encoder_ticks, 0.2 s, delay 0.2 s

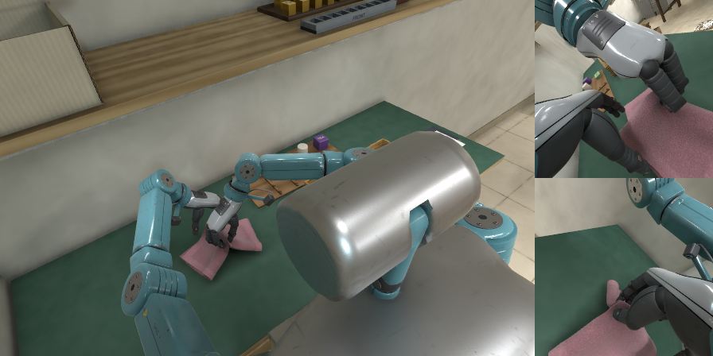R joints 87 13 -80 72 99 -63 -40, 527 47 77, 0 0 -100, -5 100 0, 7, tips 16 38 123, 21 59 125, 5 60 124. L joints 80 7 -50 42 82 -82 -65, 617 48 67, 0 0 -100, 1 100 0, 92, tips 15 7 124, 22 -100 125, 4 -100 125. Torso joints 251. Base. Camera -23 223 794, 65 -38 -66, -55 -84 -6
3041,2192,1133,2868,3174,1336,1592,7,16,38,123,21,59,125,5,60,124,2958,2123,1479,2531,2984,1120,1309,92,15,7,124,22,-100,125,4,-100,125,251,0,0,2048

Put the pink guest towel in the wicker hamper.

3041,2192,1133,2868,3174,1336,1591,0,17,53,117,20,49,121,4,57,123,2938,2115,1478,2507,2976,1142,1281,92,15,7,124,22,-99,125,4,-100,125,251,0,0,2048
